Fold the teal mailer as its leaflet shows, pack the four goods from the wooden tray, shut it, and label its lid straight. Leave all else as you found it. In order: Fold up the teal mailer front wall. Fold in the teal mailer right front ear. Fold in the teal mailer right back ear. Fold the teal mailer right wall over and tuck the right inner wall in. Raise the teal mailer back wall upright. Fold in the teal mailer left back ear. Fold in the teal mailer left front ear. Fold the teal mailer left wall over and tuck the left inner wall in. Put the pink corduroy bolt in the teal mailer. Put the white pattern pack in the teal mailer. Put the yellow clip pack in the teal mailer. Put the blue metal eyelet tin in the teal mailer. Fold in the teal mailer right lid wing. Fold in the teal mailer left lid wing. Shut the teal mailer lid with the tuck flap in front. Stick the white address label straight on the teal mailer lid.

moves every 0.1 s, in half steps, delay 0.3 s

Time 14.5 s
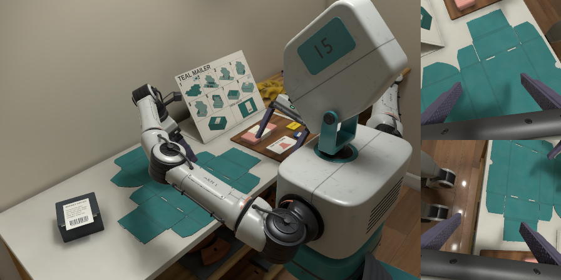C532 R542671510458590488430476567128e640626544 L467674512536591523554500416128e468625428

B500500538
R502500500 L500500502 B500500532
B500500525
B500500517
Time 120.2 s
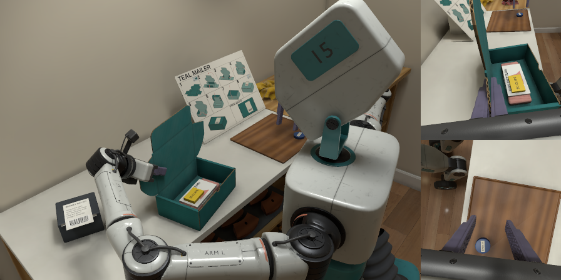C532 R568680563487598487427500568064e639644547 L455665477539561569587500450003e464638366

R513502511e504504496
Re498500498
hold
R500500500500500500500
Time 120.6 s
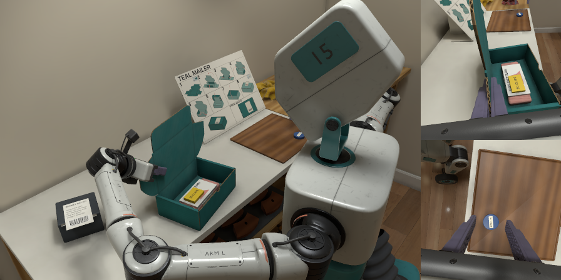C532 R581682574488598487429500571064e645646543 L455665477539561569587500450003e464638366

R500504502500500500497
R503526508
R507552513
R507564511
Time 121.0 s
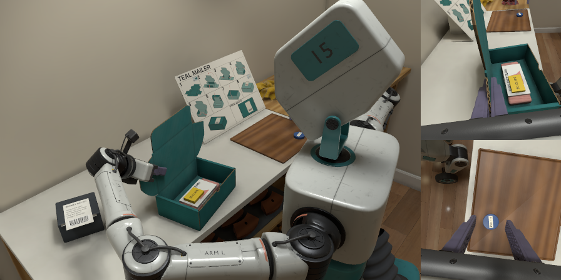C532 R581682574488598487429500570064e645646543 L455665477539561569587500450003e464638366

R505562508
R502548504500500500497
R502532500
R500516500502500502497
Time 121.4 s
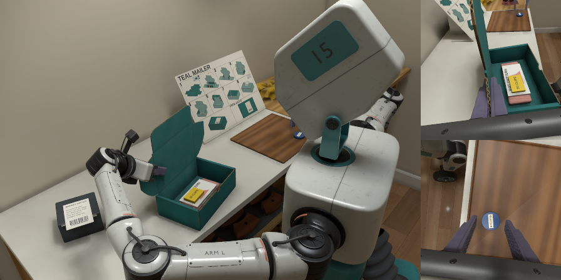C532 R582693576488598487429501570061e648646541 L455665477539561569587500450003e464638366

hold
R500500500500500500500
R500498500500500500497
hold
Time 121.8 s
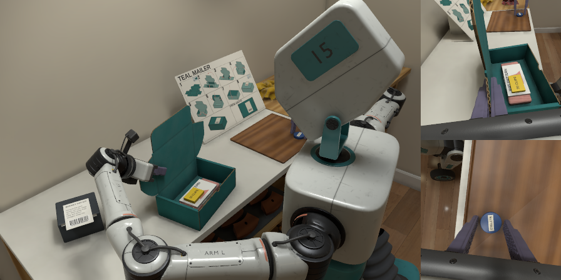C532 R582699576488598488429500570055e649647540 L455665477539561569587500450003e464638366

R500500498500500500497
hold
R500500500500500500497
hold
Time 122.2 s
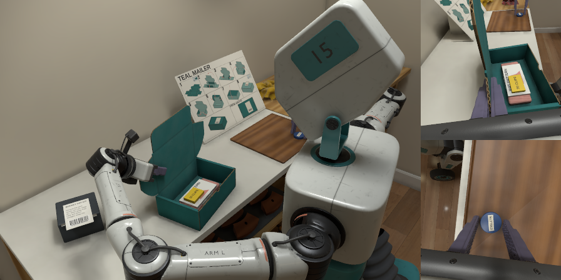C532 R582699576488598488429500570049e649647540 L455665477539561569587500450003e464638366

R500500500500500500497
hold
R500500500500500500497
hold
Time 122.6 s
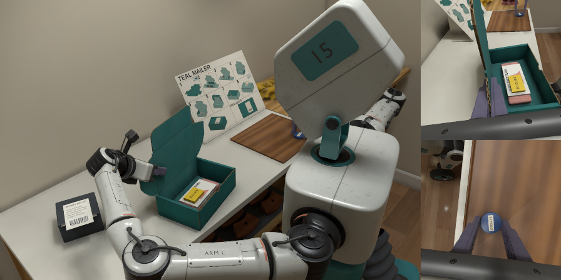C532 R582699576488598488429500570044e649647540 L455665477539561569587500450003e464638366

R500494500
R498456498
R495416494
R488404479
R481416466
R486450475
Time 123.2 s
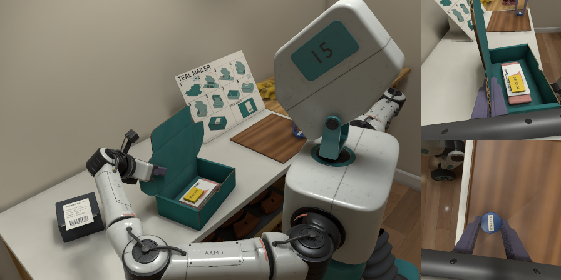C532 R582695576487598488429500570044e649646540 L455665477539561569587500450003e464638366

hold
hold
R500502500
hold
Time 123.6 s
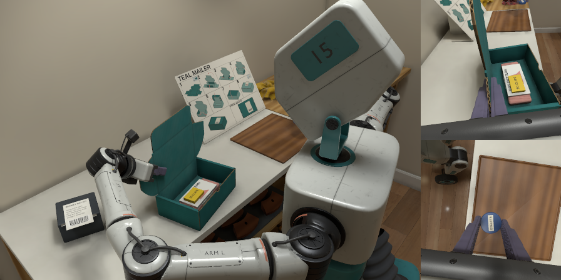C532 R579678571487599488429499570044e645645543 L455665477539561569587500450003e464638366

hold
R464498475500496500500
R428494452500490500500
R415494445500488498500
R415494445498488500500
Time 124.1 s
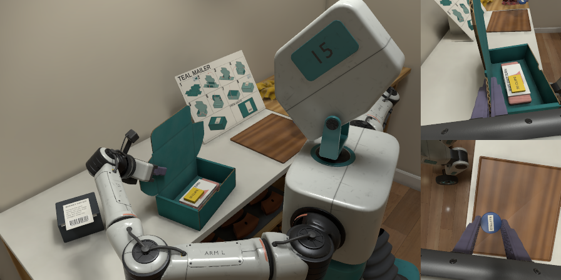C532 R579678571487598488429500570044e645645543 L455665477539561569587500450003e464638366

R415494445498490502500
R417494443500490502500e438480523
R417494445500488500500e432478522
R417492445500488500500e429474518
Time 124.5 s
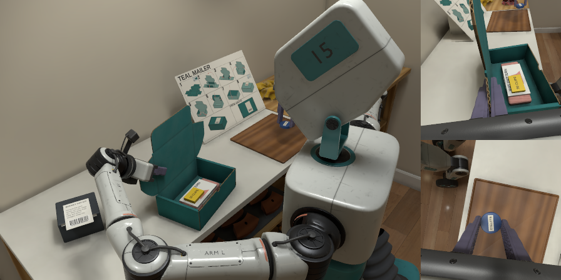C532 R562677559489599487424500564044e634642549 L455665477539561569587500450003e464638366

R417492445500488502500e425476515
R417492445500488502500
R419496441498490500500
R422498437498490500500
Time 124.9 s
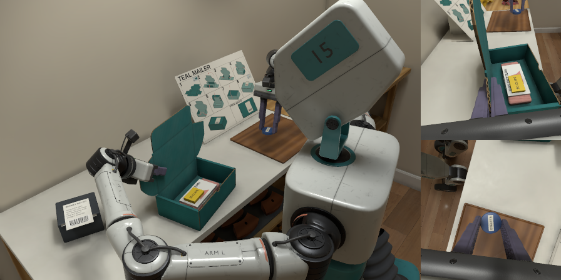C532 R543675547491599486418501558044e619637554 L455665477539561569587500450003e464638366

R426498434
R428498430
R429498428
R433500426500500502500e428480482
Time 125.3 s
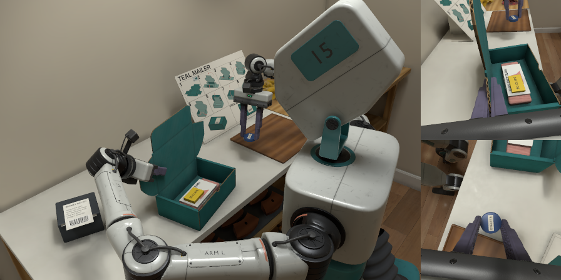C532 R525674534492599485414501550044e600633556 L455665477539561569587500450003e464638366

R435500425
R433498426
R433500426
R433502426
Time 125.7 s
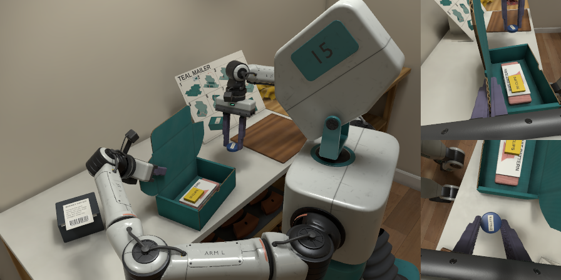C532 R509674518492599485413501550044e582629553 L455665477539561569587500450003e464638366

R436514429
R442530435
R458558453
R478580476e481528494
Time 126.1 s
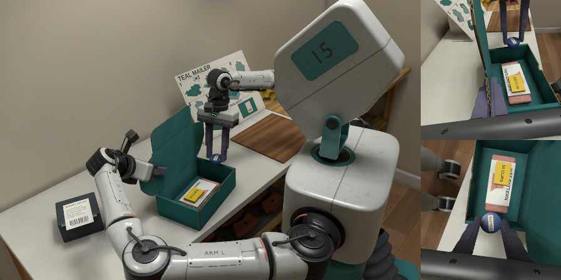C532 R494674501492599485413501550044e564626545 L455665477539561569587500450003e464638366

R491566493
R498536498500500502514
R502516500
hold
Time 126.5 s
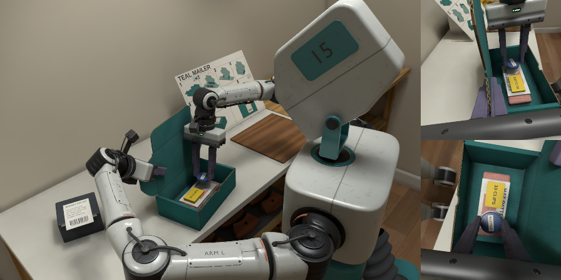C532 R485686490492599485413501550044e553630539 L455665477539561569587500450003e464637366

R500500502
R500494502498500500500
R505460508494500503500
R510426519490500505512
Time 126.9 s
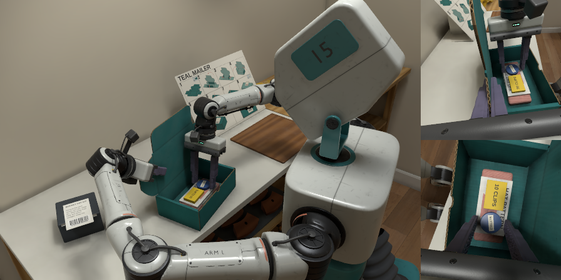C532 R485691490491599485413500550058e554632540 L455665477539561569587500450003e464637366

R522424540491500507500
R533442559490500505500
R540456569487500507500
R542468573481500510500
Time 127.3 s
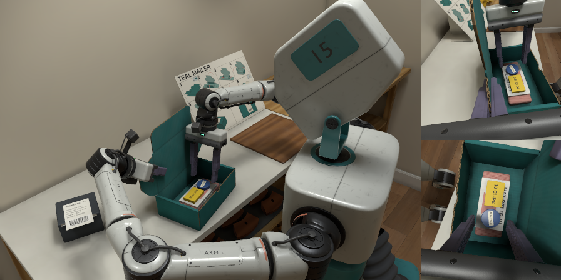C532 R486683492489598481413500550070e557630542 L455665477539561569587500450003e464637366

R543474575477500512500
R541476575473500514500
R532480571473500514500
R518482569473500514500
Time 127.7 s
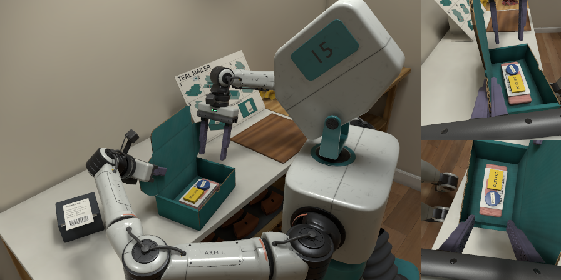C532 R494672507483594471413500550070e573631551 L455665477539561569587500450003e464637366

R489486563473502516500
R463490559473508516500
R439496556475512514500e478512496
R422498553479516514500
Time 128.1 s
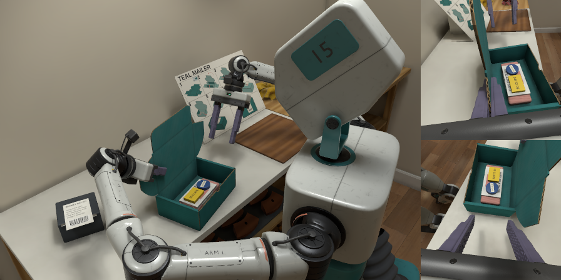C532 R501667523472583452413500550070e590638556 L455665477539561569587500450003e464637366

R414496552481518514500
R415498543483520512500
R424502505491516507500
R441500469498512502500
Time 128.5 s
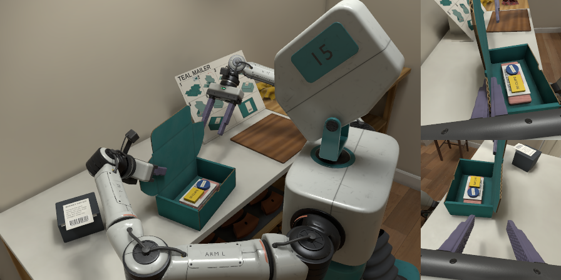C532 R489666536459569440418500557070e585642555 L455665477539561569587500450003e464638366

R467498469
R489500489
hold
hold
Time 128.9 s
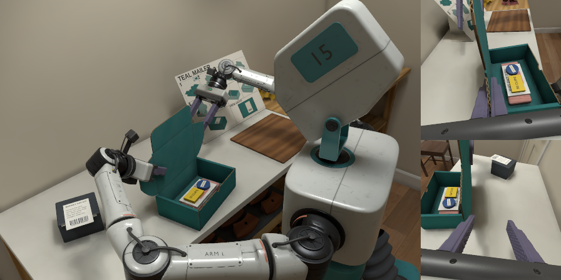C532 R473665538448561440425501566070e576643553 L455665477539561569587500450003e464638366

R528500473500488502500
R554500447500474502500
R552500433500472500500
R534500425500476498500
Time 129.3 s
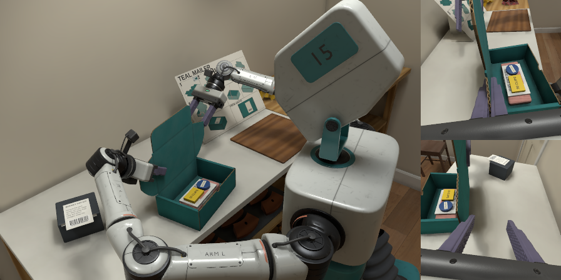C532 R471665536448561441425501567070e575643553 L455665477539561569587500450003e464638366

R507500419500484498500
R483498421500494500460
R459498423500498500460
R444500429498500500460
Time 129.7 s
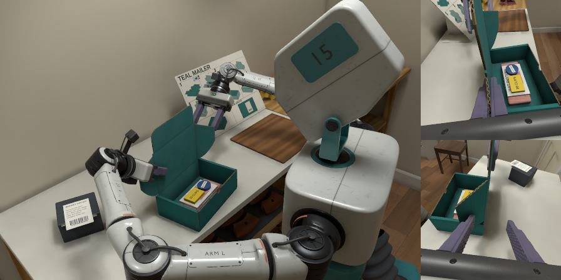C532 R481665523459562433415500552069e579645554 L456665477541561568586500448003e464638366

R460502457498502500460
R487500487500502500467
hold
L502500500500500500540
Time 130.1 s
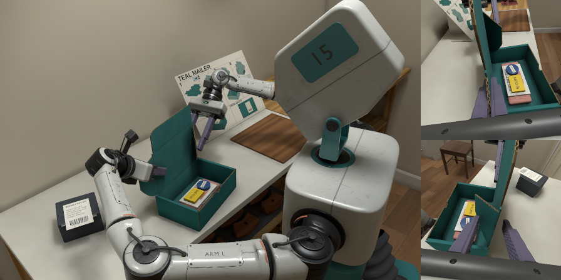C532 R473665506461562431413500549040e572645551 L455665477539561568587500450003e464638366

R498500502 L502500500500502500540
L500500500500500500540
L500500500500500500537
R500500500500500500497
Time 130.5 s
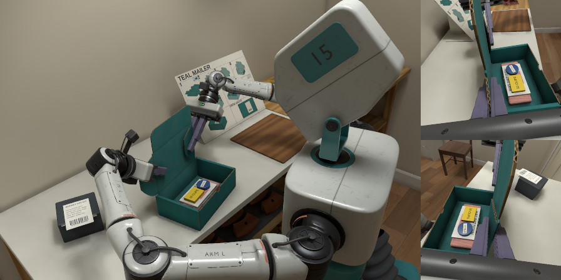C532 R472665504461562432413500549010e570645551 L455665477539561569587500450003e464638366

hold
hold
hold
L495500494500500500520
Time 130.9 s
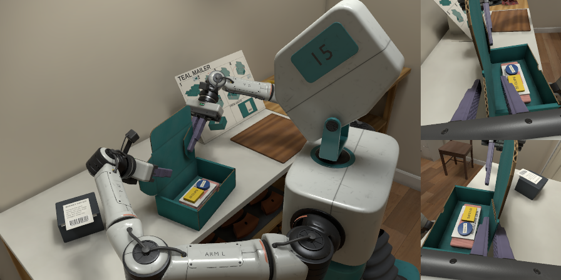C532 R472665505461562432413500549010e570645551 L455665477539561569587500450043e464638366

L479500462
L460500427
R500500500500502500500 L450500412
L450502412
